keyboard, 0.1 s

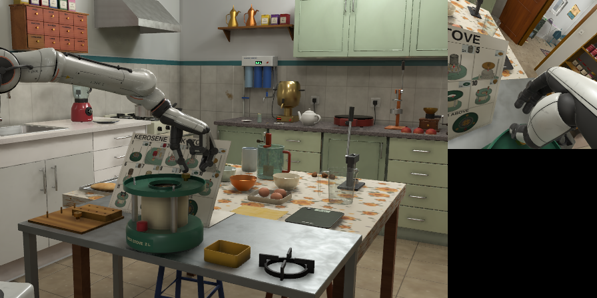R -89 275 1428, 10 99 3, 97 -10 21, 33, tips 22 40 177, 34 94 178, 9 94 178, -14 58 93, -31 56 84. Base. Camera 483, 0 15 99, 100 -1 0

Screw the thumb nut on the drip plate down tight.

> a6 f1 s12 j1
